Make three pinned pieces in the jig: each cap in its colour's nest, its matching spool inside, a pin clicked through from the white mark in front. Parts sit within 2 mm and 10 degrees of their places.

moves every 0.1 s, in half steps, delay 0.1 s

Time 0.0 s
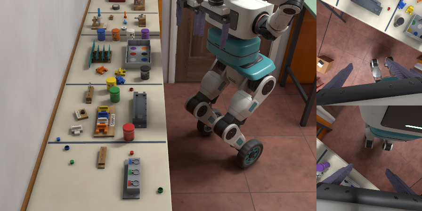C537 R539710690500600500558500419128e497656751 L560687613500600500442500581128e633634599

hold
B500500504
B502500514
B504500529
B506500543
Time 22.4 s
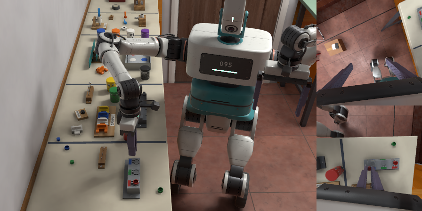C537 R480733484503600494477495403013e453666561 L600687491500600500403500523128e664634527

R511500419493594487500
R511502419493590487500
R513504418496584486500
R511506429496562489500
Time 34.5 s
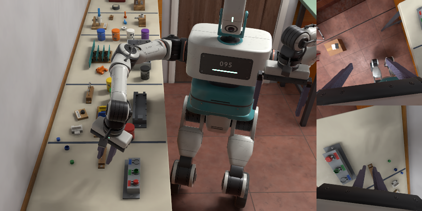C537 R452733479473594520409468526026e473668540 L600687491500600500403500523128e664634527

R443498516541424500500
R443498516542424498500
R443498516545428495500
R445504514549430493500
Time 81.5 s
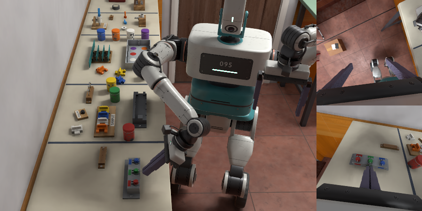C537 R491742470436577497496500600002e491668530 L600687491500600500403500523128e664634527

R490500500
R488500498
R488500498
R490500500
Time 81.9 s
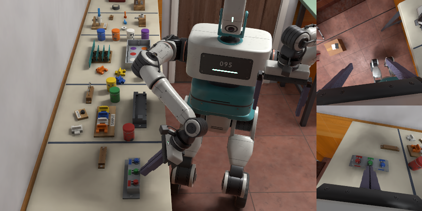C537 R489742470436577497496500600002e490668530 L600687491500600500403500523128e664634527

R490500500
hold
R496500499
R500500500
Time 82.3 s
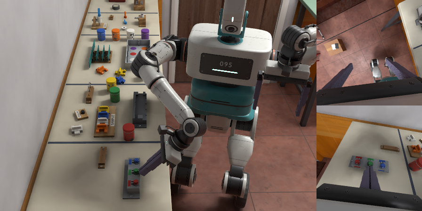C537 R488742470436577497496500600002e490668531 L600687491500600500403500523128e664634527

hold
R502500501
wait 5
R503500500
hold
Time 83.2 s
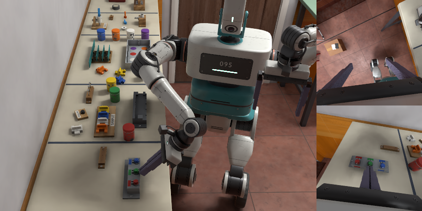C537 R489742470436577497496500600002e490668530 L600687491500600500403500523128e664634527

hold
R502500501500500500510
hold
hold
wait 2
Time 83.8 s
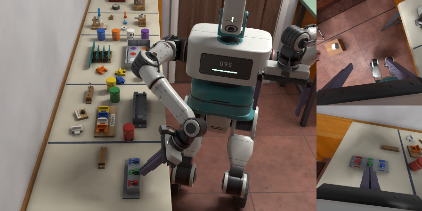C537 R489742470435576497496500600002e490668530 L600687491500600500403500523128e664634527

hold
hold
R503500500
R508500499
hold
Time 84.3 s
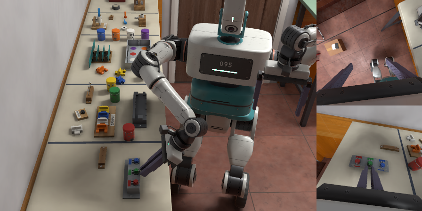C537 R489742470436576497496500600012e490668530 L600687491500600500403500523128e664634527

hold
hold
R500500500500500500488
hold
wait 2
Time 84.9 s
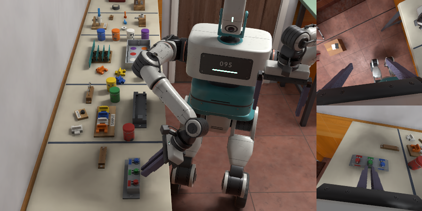C537 R490742470436576497496500600000e491668530 L600687491500600500403500523128e664634527

hold
hold
R497500500
R494500501
R493500499
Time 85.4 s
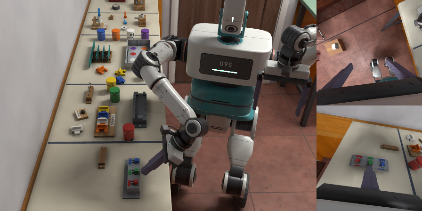C537 R490742470436576497496500600000e491668530 L600687491500600500403500523128e664634527

R493500499
R493500499
hold
hold
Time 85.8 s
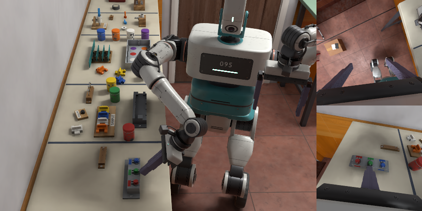C537 R489742470436577497496500600000e490668530 L601687491500600500403500523128e665634527

hold
R492500501
R487502500
hold
hold
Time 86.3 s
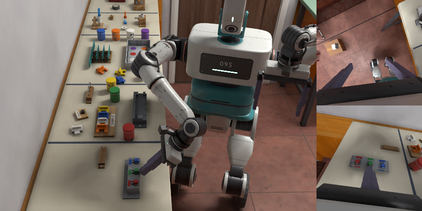C537 R489742470436577497495500600000e490668531 L601687491500600500403500523128e665634527

R496488502
R499474504502498501513
R490460512514488501500
R477454522532474502500
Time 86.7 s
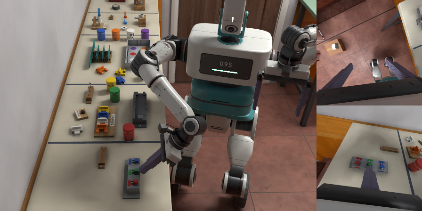C537 R488739470436577497495500600000e489667531 L600687491500600500403500523128e664634527

R463466529550460502500
R459484534562450499500
R458494533568446499500
R459498534571444495500
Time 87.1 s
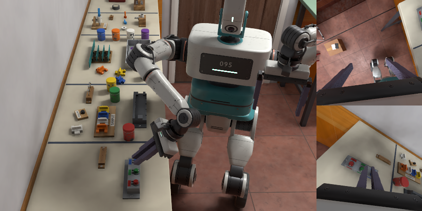C537 R480732477435576506464462585013e484663535 L600687491500600500403500523128e664634527

R459500534570444493500
R457498534570444490500
R458498536570444487500
R459498534569446484500
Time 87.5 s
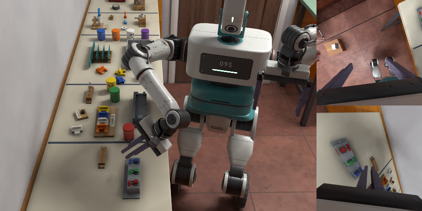C537 R472732484434574517437434541013e481664536 L600687491500600500403500523128e664634527

R459500534569446481500
R459500534569448481500
R459500534569448479500e488498508
R458500533569448476500
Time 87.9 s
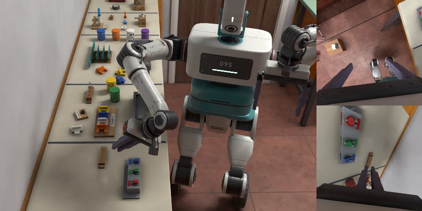C537 R464731491435570528424439478013e477664538 L600687491500600500403500523128e664634527

R458502533568450473500
R459508534567452472500
R461524533557460474500
R463536529542470480500
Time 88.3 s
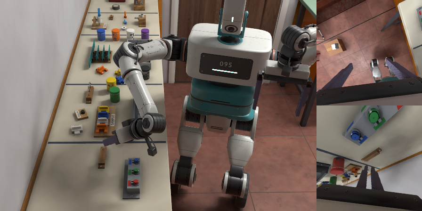C537 R453733500436566540436483425013e472666541 L600687491500600500403500523128e664634527

R475534518524484489500
R491526508
R500516500
R501508498
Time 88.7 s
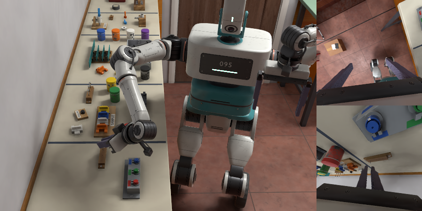C537 R449739503437564543444500417013e471669541 L600687491500600500403500523128e664634527

hold
hold
R500506500
R498510499
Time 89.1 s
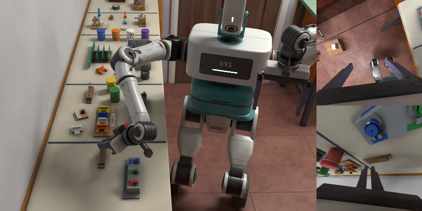C537 R449740503437564543444500417013e471670540 L600687491500600500403500523128e664634527

R498510499
hold
R500502500
R500500500500500500494
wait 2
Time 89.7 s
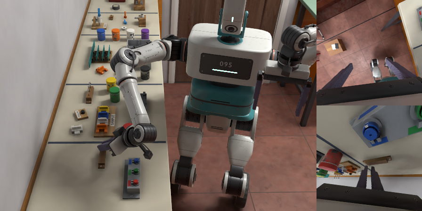C537 R449742503437564543443500417013e471671540 L600687491500600500403500523128e664634527

R500500500
hold
hold
R500500500500500500495
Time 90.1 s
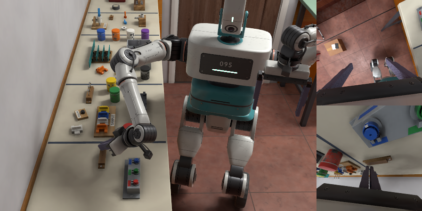C537 R449742503437564543443500417004e471671540 L600687491500600500403500523128e664634527

hold
hold
hold
R500490500
R500476500
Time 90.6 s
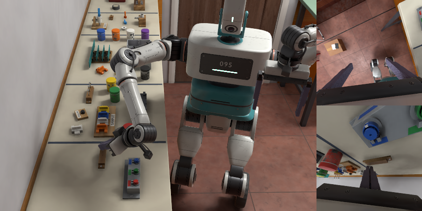C537 R449742503437564543444500417002e471671540 L600687491500600500403500523128e664634527

R504456498493504502500
R512444494482512509500
R530454488461528520500
R546474481442542527500
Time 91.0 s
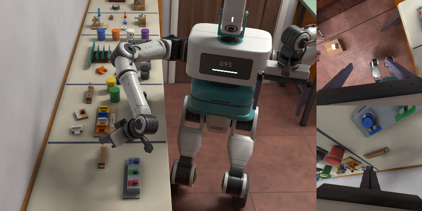C537 R452731501436566540436483425002e471665542 L600687491500600500403500523128e664634527

R554490477432550530500
R554496477430552529500
R554500477430552526500e519486492
R554502477427554523500e521484494
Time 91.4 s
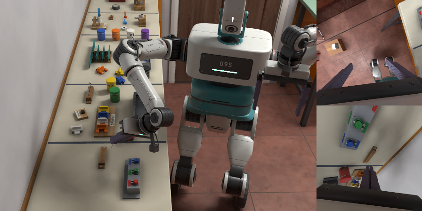C537 R464730496435570529424440473002e475662541 L600687491500600500403500523128e664634527

R554502477427556520500
R554502477428556516500
R554500474429556515500
R554502477427558513500
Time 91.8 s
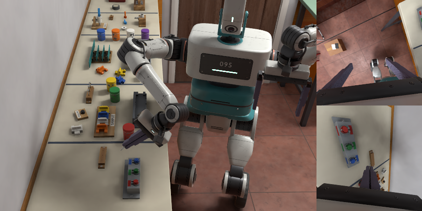C537 R476730491434573517436434539002e479660539 L600687491500600500403500523128e664634527

R556502476427558510500
R554504477428558506500
R554506477429558505500
R552512478431558503500
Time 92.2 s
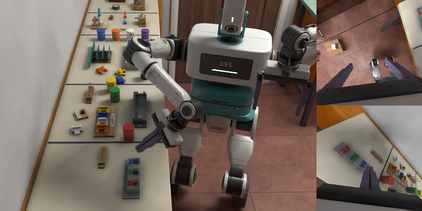C537 R488731486435576505468467589002e484659537 L600687491500600500403500523128e664634527

R541532482440550501500
R530550486453540498500
R511546493474522497500
R498532499491508498500
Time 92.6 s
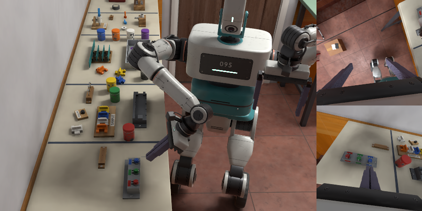C537 R495739483435576498496499600002e487663534 L600687491500600500403500523128e664634527

R493516499
R496508499
hold
hold
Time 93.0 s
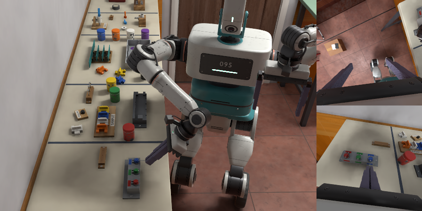C537 R494741483436577498497500600002e486664533 L600687491500600500403500523128e664634527

R500500500
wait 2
R497500500500498500500
R494500501
R493500499
R493500499
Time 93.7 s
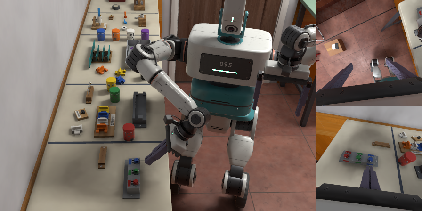C537 R493741483436577497496500600002e486664534 L600687491500600500403500523128e664634527

R493500499
R494500501
hold
hold
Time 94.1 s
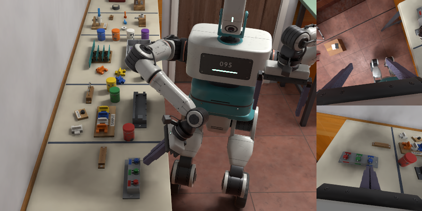C537 R492742483436577498496500600002e485664534 L600687491500600500403500523128e664634527

hold
R498500499
R496500499e500492503
R490500500
R490500500
R490500500
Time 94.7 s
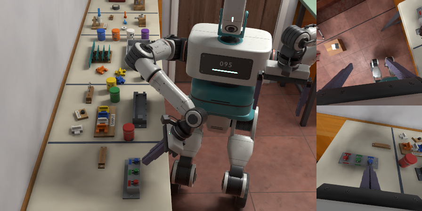C537 R490741483436577497496500600002e485663535 L600687491500600500403500523128e664634527

R490500500
R490500500
R490500500
R490500500500500500500
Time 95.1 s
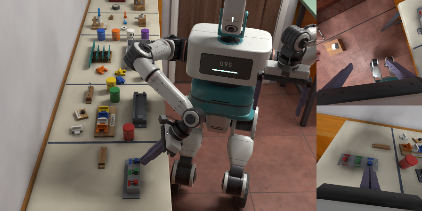C537 R489741483436577497496500600002e483663535 L600687491500600500403500523128e664634527

hold
hold
R500500500
R503500500
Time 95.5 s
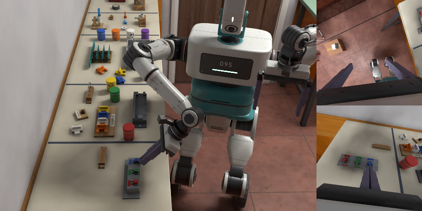C537 R488741483436577497496500600002e483663535 L600687491500600500403500523128e664634527

hold
hold
hold
R500500500500500500510
hold
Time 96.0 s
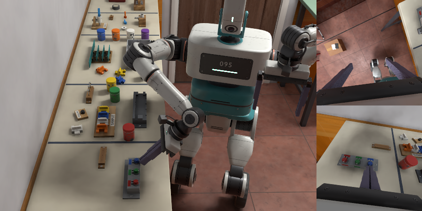C537 R488741483436577498496500600002e483663535 L600687491500600500403500523128e664634527

hold
hold
R503502500
R507502501
R507500501
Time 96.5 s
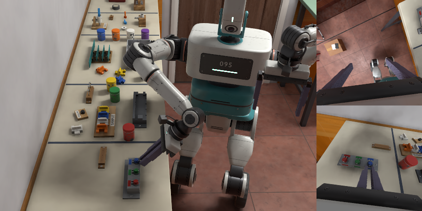C537 R489741483436577497496500600012e483663535 L600687491500600500403500523128e664634527

R504500501
hold
R500500500500500500488
R500500500
hold
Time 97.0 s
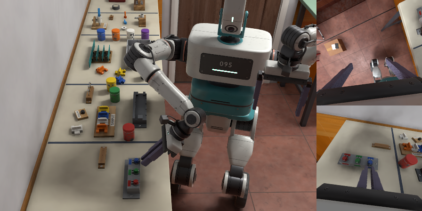C537 R490742483436577497496500600012e484663535 L600687491500600500403500523128e664634527

hold
hold
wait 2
R497500500
R493500499
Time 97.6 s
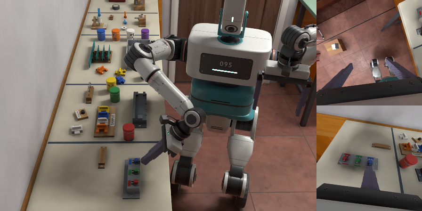C537 R490742483436577497496500600000e484663535 L600687491500600500403500523128e664634527

R490500500
R492500501
hold
R493500499
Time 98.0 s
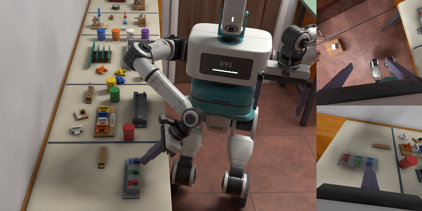C537 R489742483436577497496500600000e483663535 L600687491500600500403500523128e665634527

hold
hold
R506496499500500500540
R521492499500500500540
R549494493500500500540
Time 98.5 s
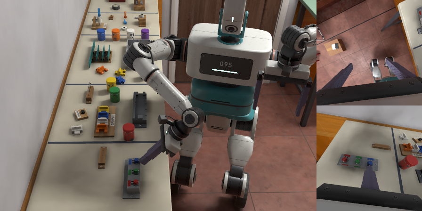C537 R489741483436577497496500600000e483663535 L600687491500600500403500523128e664634527

R573498490500500500540
R588506484500500500525
R593510480
R596514480
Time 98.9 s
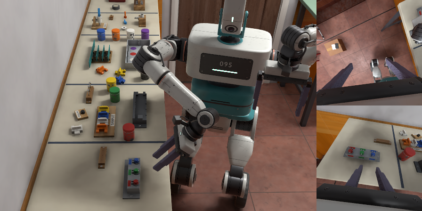C537 R505741480436577497496500600050e498666529 L600687491500600500403500523128e664634527

R593514480499502502500
R585514481
R574512485500500500500
R552508490
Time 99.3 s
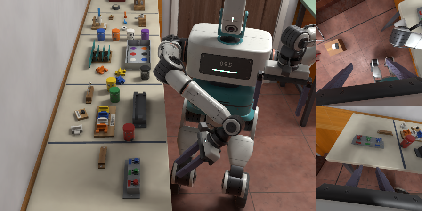C537 R525744476435576498497500600050e516672525 L600687491500600500403500523128e664634527

R529504493
R514502496
R507502498
hold
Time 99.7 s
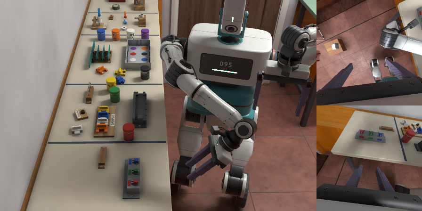C537 R531745475436577498497500600050e521674525 L600687491500600500403500523128e664634527

hold
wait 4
R498498499
hold
hold
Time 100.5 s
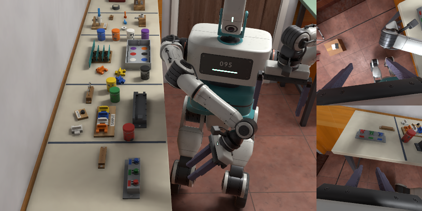C537 R531745474436577498497500600050e521674525 L600687491500600500403500523128e664634527

hold
hold
hold
hold
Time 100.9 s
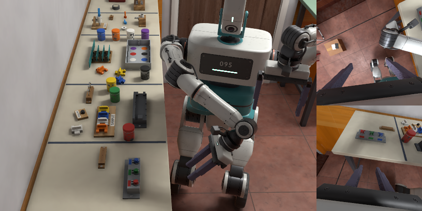C537 R531745474436577498497500600050e521674525 L600687491500600500403500523128e664634527

hold
hold
hold
hold
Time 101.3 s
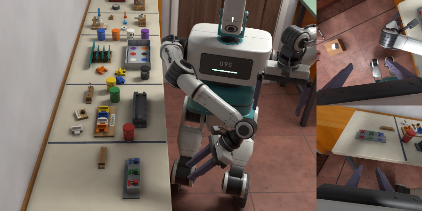C537 R531745474436577498497500600050e521674525 L600687491500600500403500523128e664634527

done
